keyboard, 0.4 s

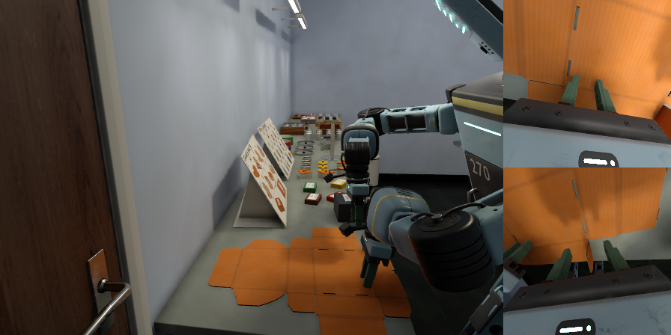R 303 459 988, -1 99 -15, 11 15 98, 60. L 273 524 787, -16 99 3, 13 -1 99, 30. Base. Camera 552, -1 27 96, 100 4 0

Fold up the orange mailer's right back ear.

R> a73 f16 w37 i2 q1 L> a74 f1 w10
